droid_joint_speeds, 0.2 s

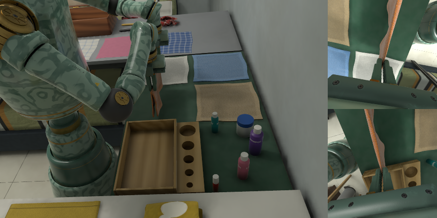R joints 50 19 -65 109 101 -135 43, 376 -54 925, 1 1 -100, 99 -15 1, 6. L joints 51 32 -61 108 102 -128 10, 409 144 924, -1 0 -100, -99 16 1, 6. Torso joints 390. Base. Camera 387 -948 1537, 2 78 -63, 99 -10 -10

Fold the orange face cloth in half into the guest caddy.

[0.25, 0.03, -0.08, 0.08, 0.31, -0.06, 0.21, 0.94, 0.22, 0.05, -0.07, 0.09, 0.29, -0.10, 0.20, 0.93, 0.000, 0.000, 0.000, 0.00]
